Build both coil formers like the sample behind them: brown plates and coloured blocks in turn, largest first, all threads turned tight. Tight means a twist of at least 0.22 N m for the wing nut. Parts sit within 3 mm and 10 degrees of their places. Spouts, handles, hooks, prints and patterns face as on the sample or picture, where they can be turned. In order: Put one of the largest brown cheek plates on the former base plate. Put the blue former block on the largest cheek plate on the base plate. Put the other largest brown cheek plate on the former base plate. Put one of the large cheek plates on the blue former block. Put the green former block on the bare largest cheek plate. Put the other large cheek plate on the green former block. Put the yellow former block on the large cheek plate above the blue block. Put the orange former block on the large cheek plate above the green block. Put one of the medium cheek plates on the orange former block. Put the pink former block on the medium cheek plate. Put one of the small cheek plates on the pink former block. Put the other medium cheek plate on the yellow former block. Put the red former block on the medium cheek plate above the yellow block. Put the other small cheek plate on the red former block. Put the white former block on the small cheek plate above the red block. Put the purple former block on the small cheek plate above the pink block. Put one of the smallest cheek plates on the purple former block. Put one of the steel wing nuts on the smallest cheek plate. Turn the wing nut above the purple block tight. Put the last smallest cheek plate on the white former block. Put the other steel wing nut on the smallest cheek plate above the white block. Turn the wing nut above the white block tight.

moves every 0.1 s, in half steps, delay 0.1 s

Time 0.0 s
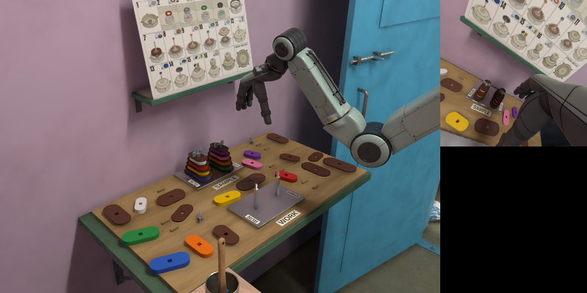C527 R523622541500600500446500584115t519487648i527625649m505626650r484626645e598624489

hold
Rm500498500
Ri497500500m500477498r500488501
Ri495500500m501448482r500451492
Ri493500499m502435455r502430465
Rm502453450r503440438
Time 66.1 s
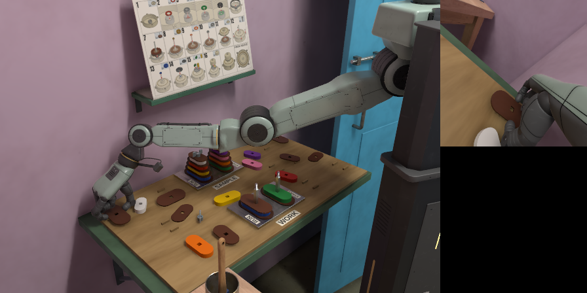C527 R416690505493599508426501433029t521522632i522590632m508552588r487548578e524624521

Rt501513497i502488496m500500496r500500497
Rt501508497i501492497m500500496r500500497
Rt500505498i500495498m500500496r500500497
Rt500501499i500498499r500501498
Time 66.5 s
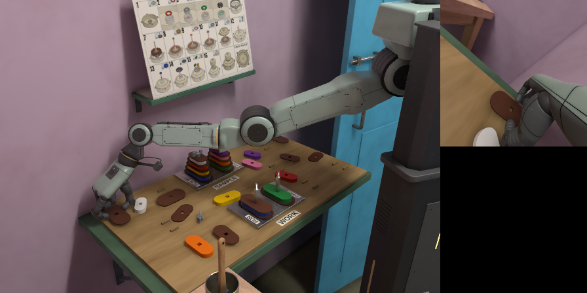C527 R415689505493599508426501433028t521524632i522589632m508552583r487548574e524624521

R501502499
R501500499m500500501r500501501
Rm500500502r500500502
hold
Rm500500502
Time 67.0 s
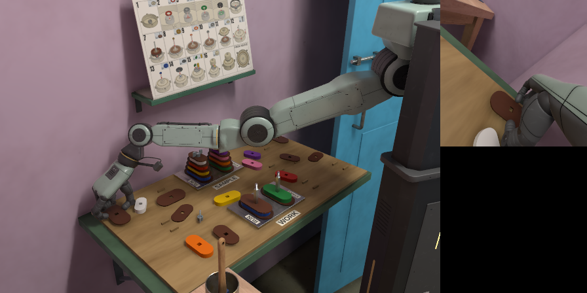C527 R415689505493599508426501433028t521523631i522589632m508552583r487549574e524624521

Rr500500501
hold
R504492496
R508482486
R519476465t500503499
R529474448
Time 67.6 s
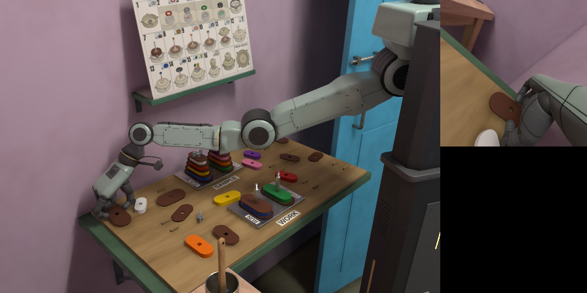C527 R416687504493599508426501433028t521523631i522588632m508552584r487549575e525627520

R537472434
R540468428
R535468439
R525472455
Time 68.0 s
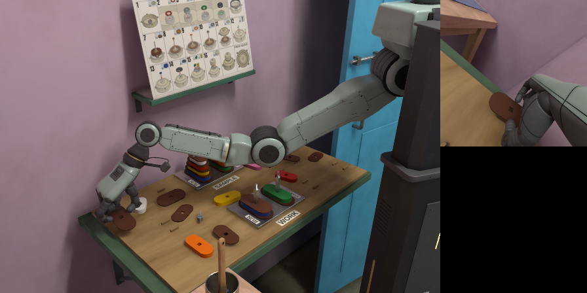C527 R424681490493599509426500433028t521524631i522589632m508552584r487549575e532638513

R515486470
R508504486
R503506494
hold
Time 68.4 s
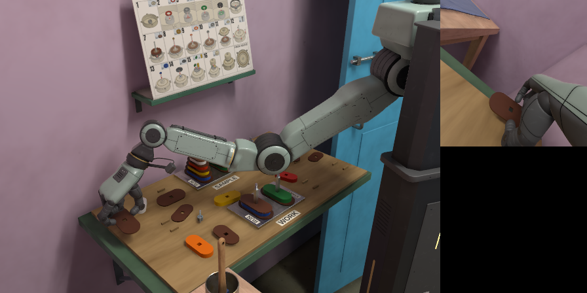C527 R428678483493599509426501433028t521524631i522589632m508552584r487549575e534641509

R500498500
hold
hold
R500494500
R500486500e500486500
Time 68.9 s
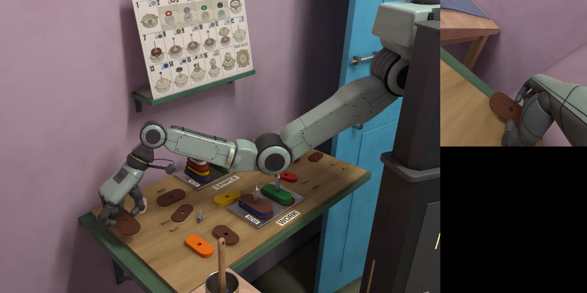C527 R428678483493599509426501433028t521524631i522589632m508552584r487549575e534641509

R500474500e500474500
R501464501e500466500
R501456501e500462500
R500452500e499458499
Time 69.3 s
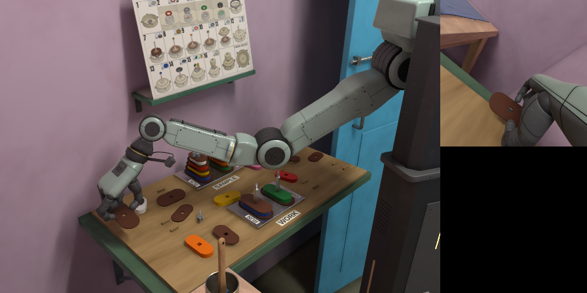C527 R428672483493599509426501433028t521524631i522589632m508552584r487549575e534636509

R500454500e499458499
R501460499e500460500
R501462499e501462499
R500464500e501462499
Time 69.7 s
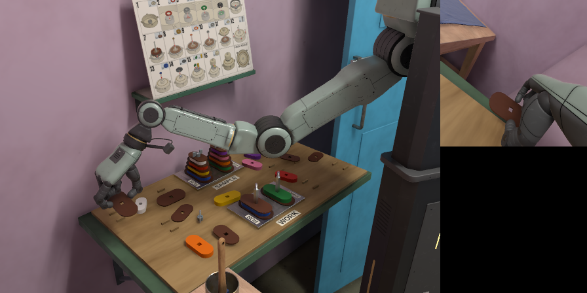C527 R428662483493599509426501433028t521524631i522589632m508552584r487549575e534627509

R501460501e500462500
R501460501e500462500
R500464500e500462500
R500462500e500462500
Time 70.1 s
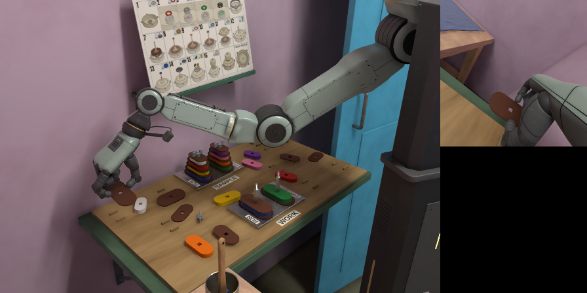C527 R428653483493599509426501433028t521524631i522589632m508552584r487549575e534619509

R500462500e500462500
R500460500e500462500
R501464501e501464499
R500462500e501462499
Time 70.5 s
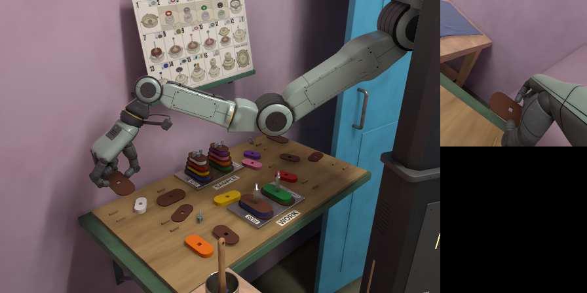C527 R428645483493599509426501433028t521524631i522589632m508552584r487549575e534610509

R500464500e501462499
R500460500e501462499
R503462500e501464499
R500460500e501462499
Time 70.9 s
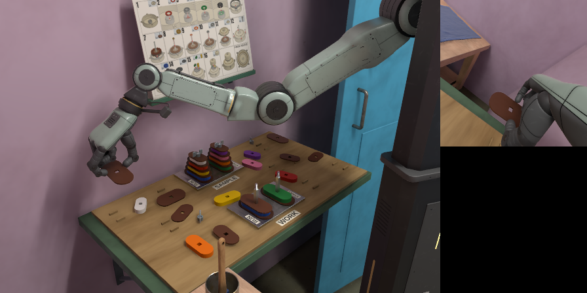C527 R428636483493599509426501433028t521524631i522589632m508552584r487549575e534602509

R500464500e500462500
R500468500e503464500
R501478501e503470500
R500488500e503482500
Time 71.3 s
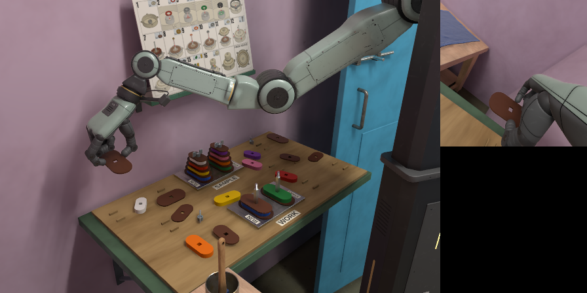C527 R428629483493599509426501433028t521524631i522589632m508552584r487549575e534593509

hold
hold
hold
hold
B498500500
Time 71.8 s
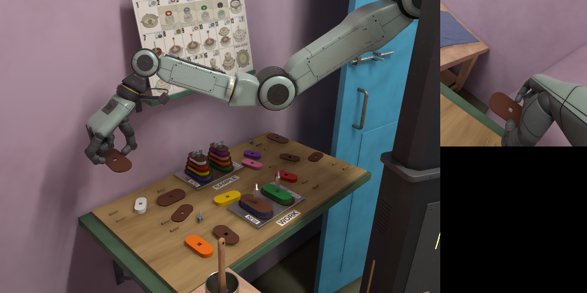C527 R428628483493599509426501433028t521524631i522589632m508552584r487549575e534591509

B490500500
B477500501
R503498494 B465500503
B462500503
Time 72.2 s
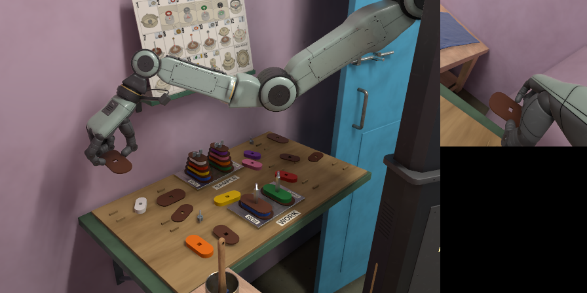C527 R429629479493599508426500433028t521524631i522589632m508552584r487549575e535591505

B469500503
B482500502
hold
hold
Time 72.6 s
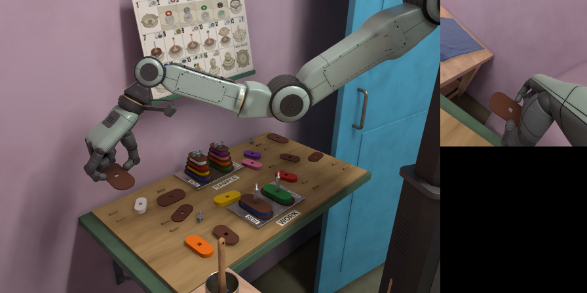C527 R434628461493599509427501432028t521524631i522589632m508552584r487549575e539591491

hold
hold
hold
hold
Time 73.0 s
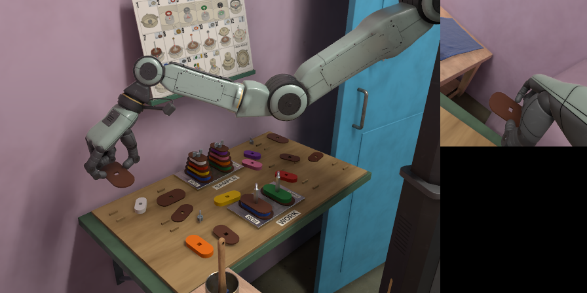C527 R433628465493599508426501432028t521524631i522589632m508552584r487549575e539591492

hold
hold
hold
R504500498
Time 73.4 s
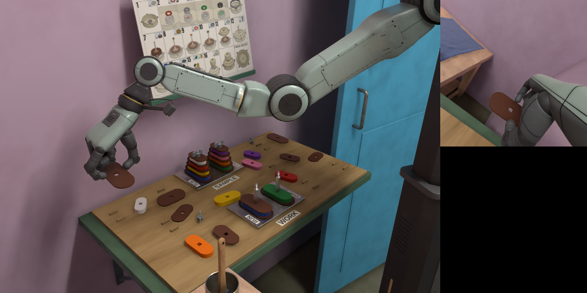C527 R433628464493599508426501432028t521524631i522589632m508552584r487549575e539591491

R519504507
R534508519
R558516535
R576522548
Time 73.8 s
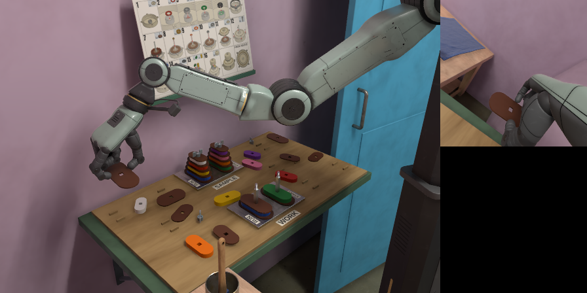C527 R437629466493599509426501432028t521524631i522589632m508552584r487549575e542596493

R589526551
R593526550
R595530554
R593530556
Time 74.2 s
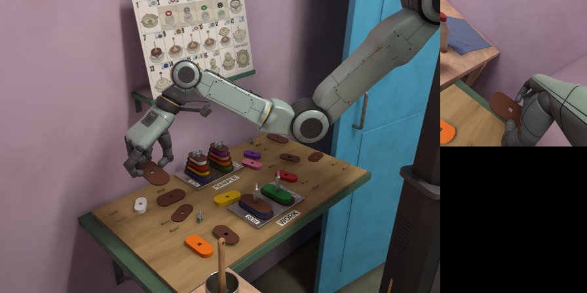C527 R455634476492599508426500432028t521524631i522589632m508552584r487549575e557612498

R593530556
R595530554
R595530554
R593528553
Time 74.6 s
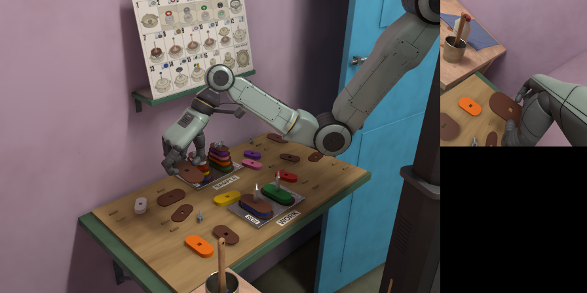C527 R476641488492599508426500432028t521524631i522589632m508552584r487549575e575624503

R593528553
R595530554
R593530556
R595530554
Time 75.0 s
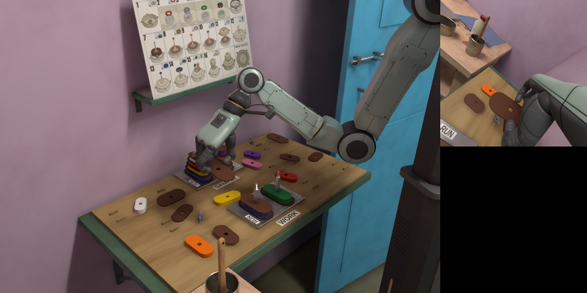C527 R497647500492599508426500432028t521524631i522589632m508552584r487549575e594631505

R595532554
R593532556
R593530553
R592530551
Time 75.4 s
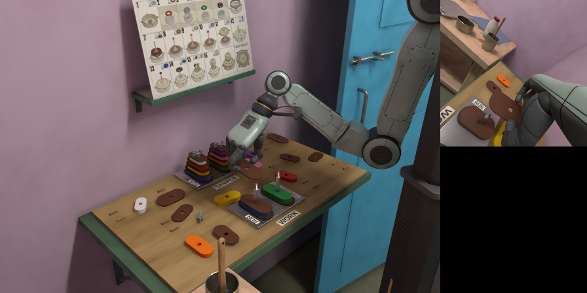C527 R517654512492599508426500432028t521524631i522589632m508552584r487549575e612635504

R585530550
R573526545
R555522533
R537516522
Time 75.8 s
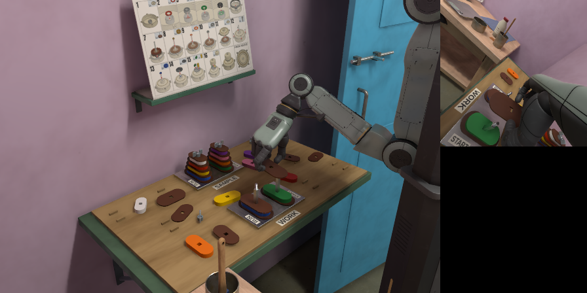C527 R536660523492599508426500432028t521524631i522589632m508552584r487549575e625635498

R517510511
hold
hold
hold
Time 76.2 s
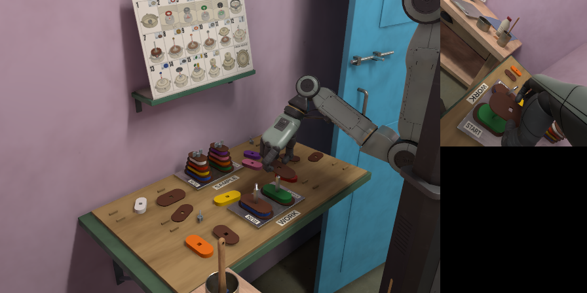C527 R541662526493599508426500432028t521524631i522589632m508552584r487549575e627635496

R500502500494500494500
R500506503488500492500
R497508506487498490500
R496508504487498490500
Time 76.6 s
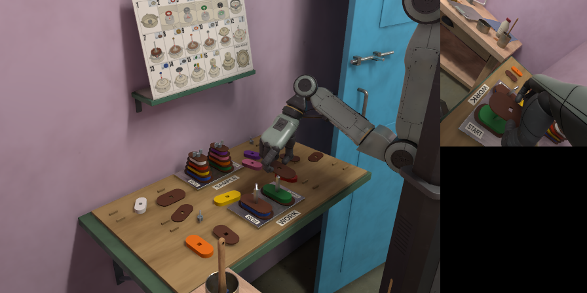C527 R541663525496600504427500432028t521524631i522589632m508552584r487549575e625635498

R499510501
R500516500
R501526499
R501534499
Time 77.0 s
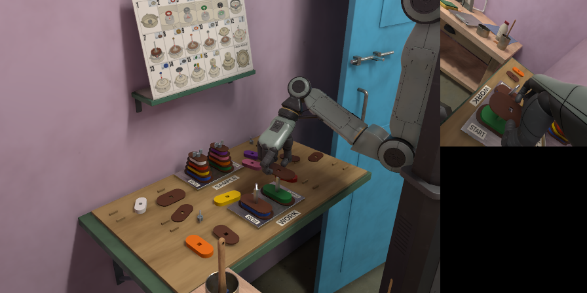C527 R541665526500600498427499432028t521524631i522589632m508552584r487549575e622635500

R500548500
R499560501
R500556500
R501544499
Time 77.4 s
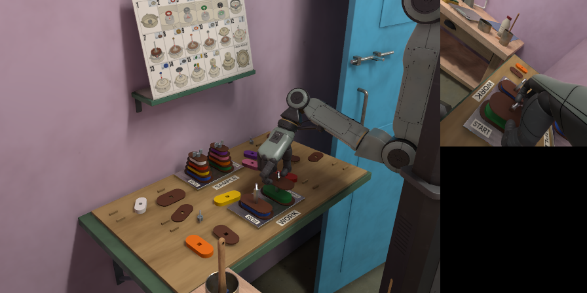C527 R541676526501600498427499432028t521524631i522589632m508552584r487549575e624635498

R501528499
R500516500t500502499i500498499
Rt500501500i500499500
R500498500t500500501i500500501
